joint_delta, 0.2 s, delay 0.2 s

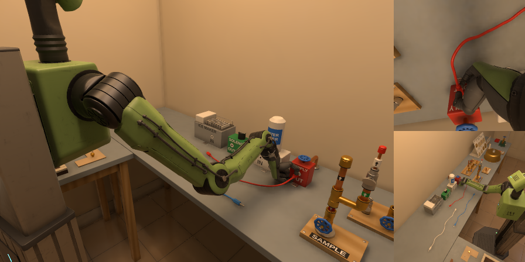R joints 27 30 71 -73 -118, 578 -545 48, 42 -87 -26, 5 31 -95, 3, tips 18 34 107, 19 58 108, 7 45 63, -10 43 56. Torso joints 662. Base. Camera -266 -587 567, 79 47 -40, 51 -86 0

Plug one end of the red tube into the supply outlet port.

R523496466515489497t504533473i507471474m500500500r500500500 B500500500
